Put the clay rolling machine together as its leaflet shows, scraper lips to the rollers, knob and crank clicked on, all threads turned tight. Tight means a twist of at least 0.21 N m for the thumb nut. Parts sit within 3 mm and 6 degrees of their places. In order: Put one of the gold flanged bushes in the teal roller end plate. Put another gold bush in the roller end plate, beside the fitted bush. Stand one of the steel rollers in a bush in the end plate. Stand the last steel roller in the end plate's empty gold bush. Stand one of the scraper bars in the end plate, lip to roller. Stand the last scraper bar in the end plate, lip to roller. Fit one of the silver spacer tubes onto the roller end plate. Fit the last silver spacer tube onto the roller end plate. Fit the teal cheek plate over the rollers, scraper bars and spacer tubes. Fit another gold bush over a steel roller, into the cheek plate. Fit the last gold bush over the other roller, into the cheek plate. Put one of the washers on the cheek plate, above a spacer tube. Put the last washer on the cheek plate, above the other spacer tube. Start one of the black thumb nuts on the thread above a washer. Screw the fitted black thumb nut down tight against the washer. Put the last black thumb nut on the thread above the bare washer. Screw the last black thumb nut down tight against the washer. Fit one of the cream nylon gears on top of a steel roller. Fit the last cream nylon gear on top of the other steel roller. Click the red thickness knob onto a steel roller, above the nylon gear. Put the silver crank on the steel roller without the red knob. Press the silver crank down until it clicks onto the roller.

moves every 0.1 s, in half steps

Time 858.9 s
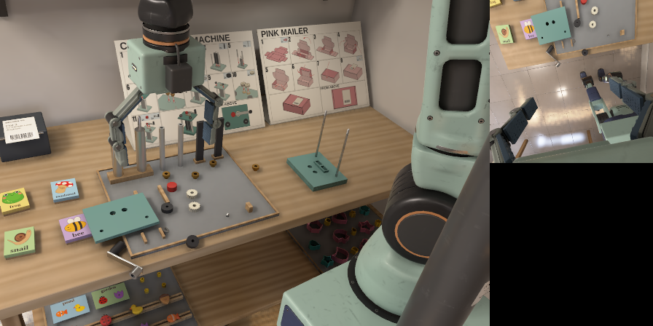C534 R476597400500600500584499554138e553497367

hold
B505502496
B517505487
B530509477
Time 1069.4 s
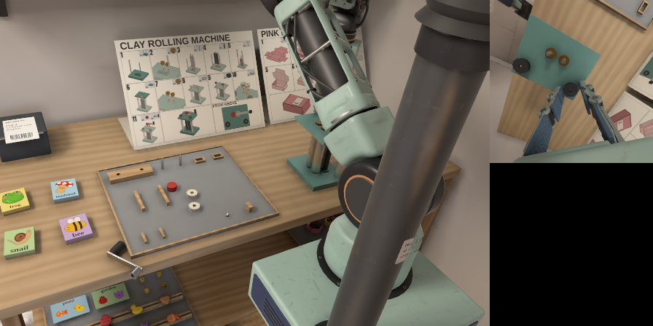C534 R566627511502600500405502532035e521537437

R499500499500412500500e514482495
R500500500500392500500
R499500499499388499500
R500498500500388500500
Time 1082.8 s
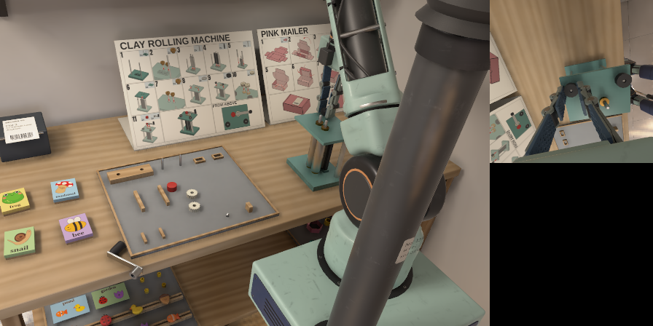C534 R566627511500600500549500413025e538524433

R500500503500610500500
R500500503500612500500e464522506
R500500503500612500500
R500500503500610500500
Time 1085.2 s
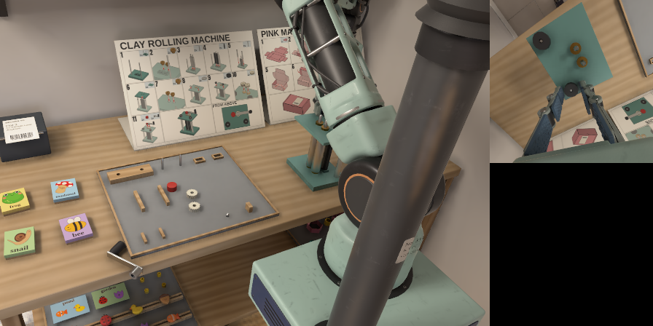C534 R566627511502600500405502469035e525533436

R501498499500396500500
R500500500500396500500
R500500500500404500465
R500498500500440500500
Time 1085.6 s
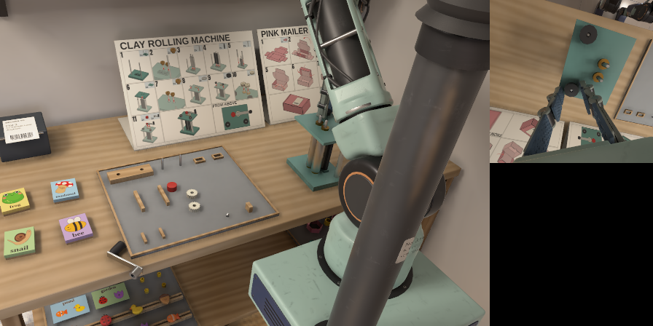C534 R566627511501600500453501412035e531528435

hold
R499500501
hold
R499500501500500500500
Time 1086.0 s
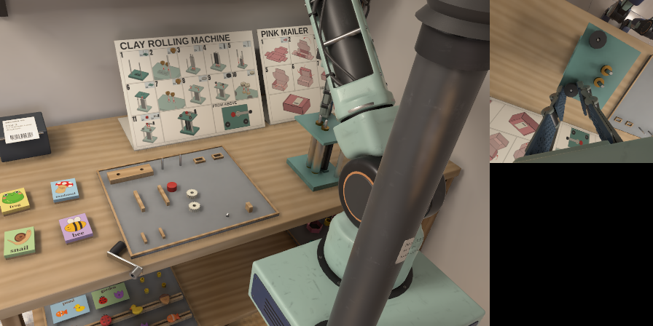C534 R566627511501600500461501408025e532528435

hold
hold
R499500501500538500500
R499500501500574500500e477518505
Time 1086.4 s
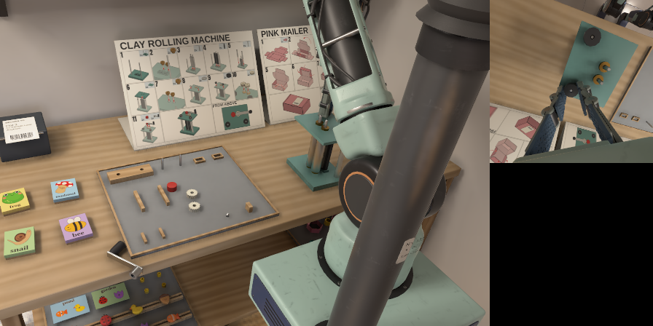C534 R566627511501600500445501417025e531528435

R499500501500584500500
R499500501500580500500
R499500501500572500500
R499500501500560500500
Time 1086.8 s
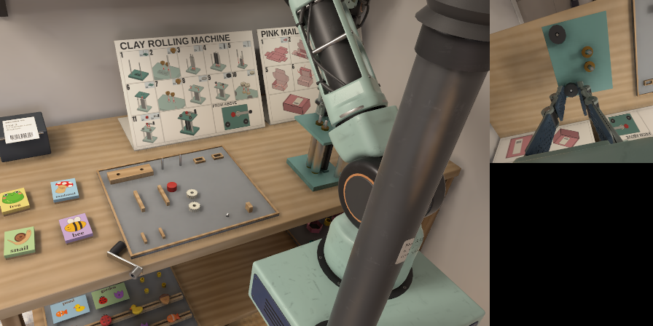C534 R566627511501600500410501457025e527532436

R499500501500536500500
hold
hold
R499500501500504500510
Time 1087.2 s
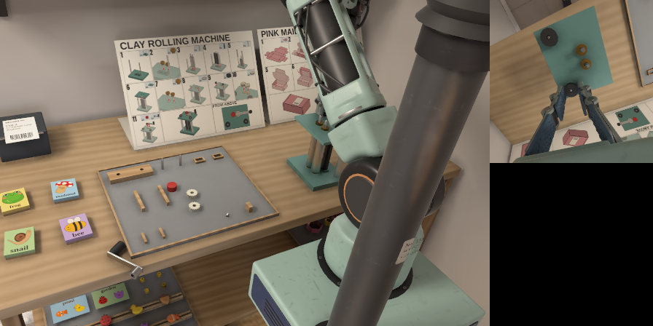C534 R566627511501600500406501465026e526533436

R499500501500504500509
hold
hold
hold
hold
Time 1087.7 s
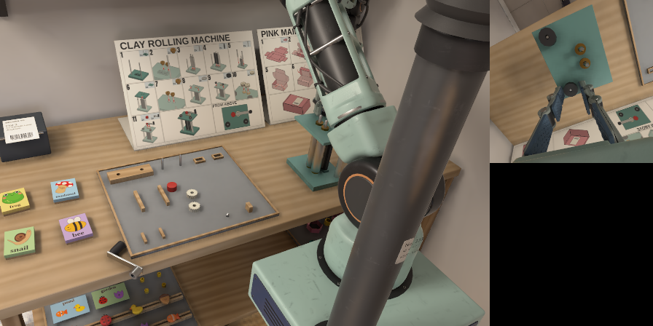C534 R566627511501600500406501467034e526533436

R500478497
R495460494500498500506
R472462482500494500500
R447480467500490500500e468476459
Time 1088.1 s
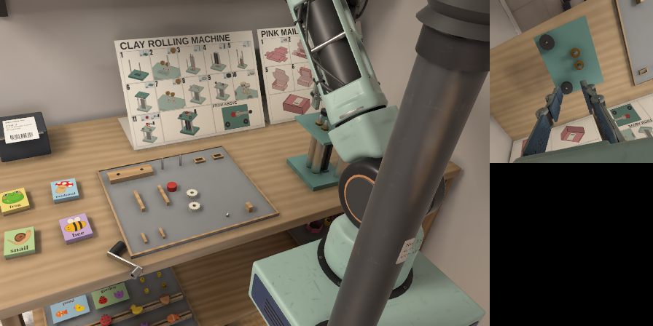C534 R562621508501600500407501464040e525529433

R425496455500486500500e455474449
R416508447500484500500
R410516444500484500500
R411520446500484500500
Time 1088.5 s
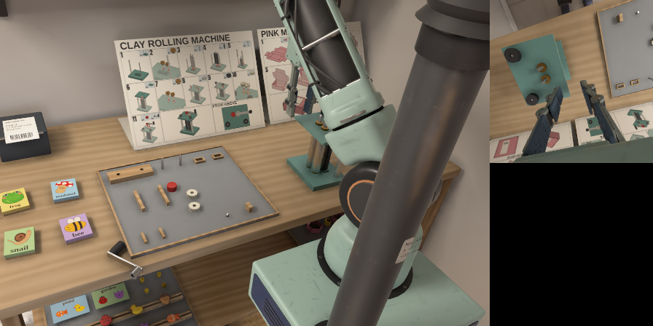C534 R543623497501600501411502454040e515523420

R411524446497484500500
R411528446497482500500
R411530446499482501500
R411530446499484501500
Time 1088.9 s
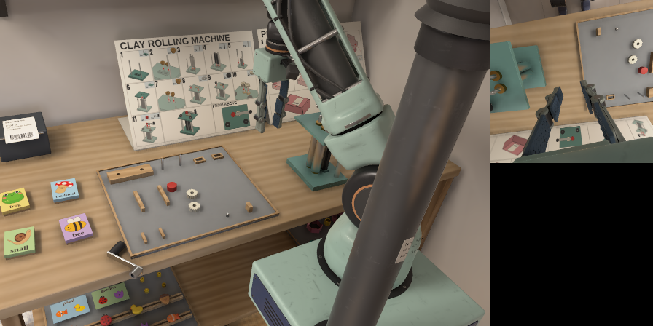C534 R524629486501600501418501442040e509520409

R414534446500484500500
R414538446500484500500e466506458
R414540446499484501500
R414542449499484501500
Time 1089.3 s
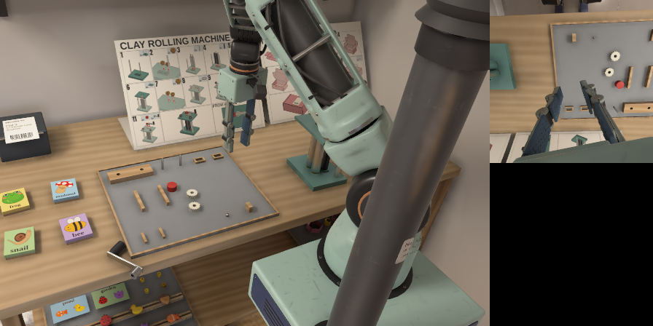C534 R505637474501600501426501433040e502521399

R420544452500484500500
R420550452500484500500
R424558453499484501500
R432564459499484501500
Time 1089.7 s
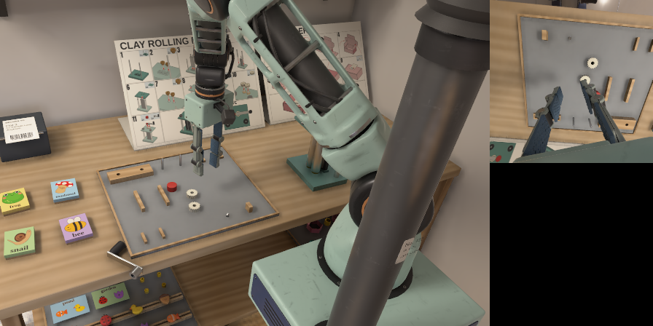C534 R488649464501600500435501424040e495525394

R450564470500486500500
R470556482501488501500
R486534491
hold
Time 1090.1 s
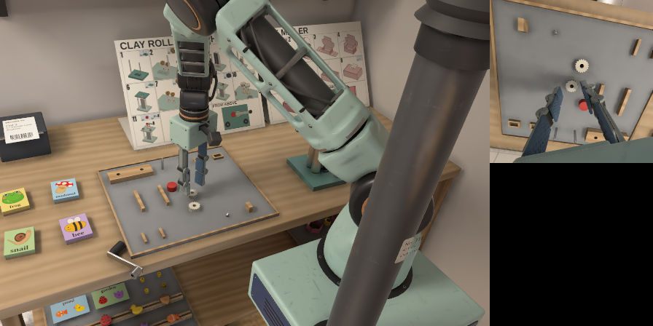C534 R482659461501600501440501420040e490531394

hold
R500498500
hold
hold
R500510500
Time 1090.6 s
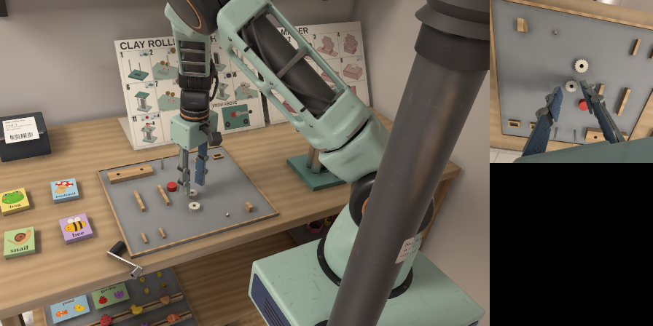C534 R482659460501600501440501420040e490530394

R500522500
R500526500
R500522500
R500514500
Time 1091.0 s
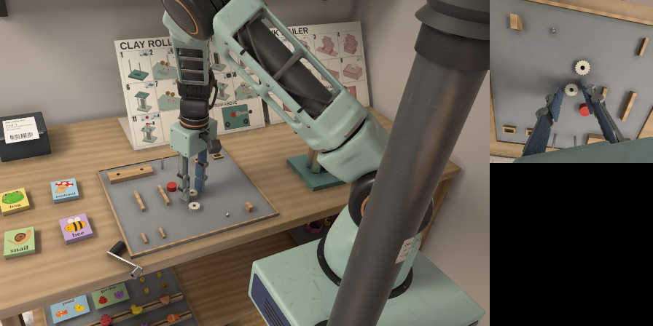C534 R482664460501600501440501420040e489533396

R500504500
hold
R500498500500500500460
R500500500
hold
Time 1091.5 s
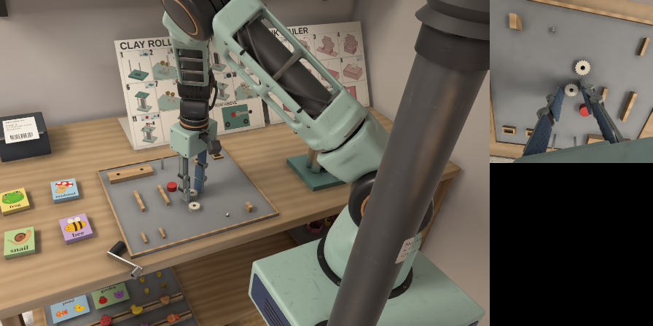C534 R482664460501600501440501420032e489533396

hold
hold
hold
hold
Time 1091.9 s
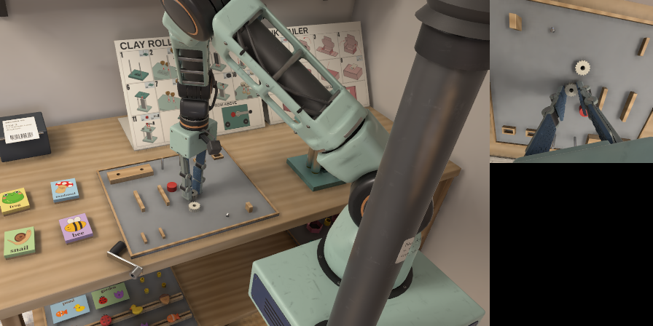C534 R482664460501600501440501420024e489533396

hold
R504474502500502500500
R513448505500504500500
R531430510500508500500
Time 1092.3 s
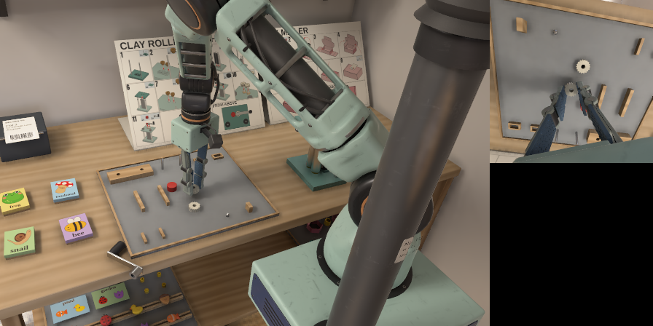C534 R483658461500600501439501421024e491530395

R549426517500512500500
R567428522499514499500e533464494
R575434525499514499500e533470500
R577442527499514499500
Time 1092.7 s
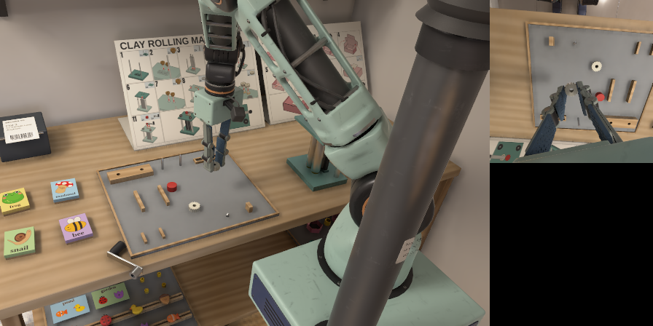C534 R497643465500600501431501427024e499521393

R581446528499514499500
R584448529499512499500
R585452530500512500500
R587454532500514500500
